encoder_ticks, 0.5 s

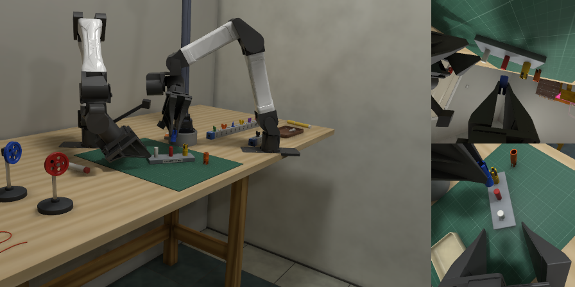R joints 15 -2 142 41 53 89, 228 -111 838, -17 58 -79, 96 27 -1, 71. L joints 88 16 105 62 147 105, 189 -30 881, 84 5 -54, -17 97 -17, 15. Camera 1384 -18 1186, -96 9 -27, 8 100 5
2219,2025,3662,2515,2645,3066,71,3054,2229,3245,2755,3723,3246,15

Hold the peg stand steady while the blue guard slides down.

2234,2036,3678,2476,2645,3083,67,3049,2227,3265,2717,3723,3215,13
